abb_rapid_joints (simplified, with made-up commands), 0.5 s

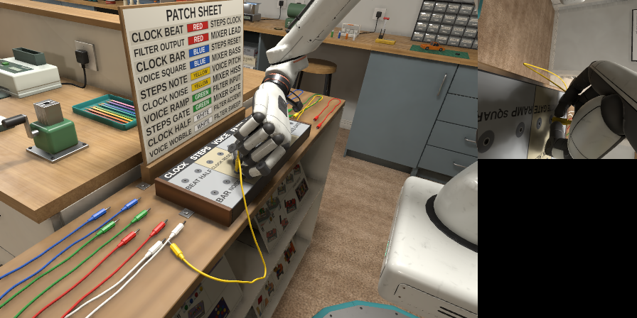R joints 18 25 117 -103 -91 2, 511 67 49, 45 54 -71, -77 64 0, 1, tips 23 51 155, 26 83 157, 9 64 89, -15 61 79, -32 59 72. Torso joints 459. Base. Camera 234 579 421, 40 -76 -51, -87 -50 6
MoveAbsJ [18.2,25.5,117.0,-102.7,-91.2,2.4], v10, fine, tool0;
g_MoveTo 0.9;
Set_thumb [23.5,51.2,154.8];
Set_index [25.7,83.1,157.2];
Set_middle [8.9,63.7,88.9];
Set_ring [-14.6,61.4,79.5];
Set_little [-31.9,59.2,72.0];
Set_torso [459.0];
Set_base [0.0,0.0,0.0];

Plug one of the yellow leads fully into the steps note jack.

MoveAbsJ [17.9,24.8,117.1,-102.4,-91.4,3.1], v20, fine, tool0;
g_MoveTo 7.5;
Set_thumb [24.5,46.0,154.8];
Set_index [24.8,87.4,156.4];
Set_middle [8.9,61.4,104.3];
Set_ring [-14.5,57.9,91.9];
Set_little [-30.3,55.4,84.0];
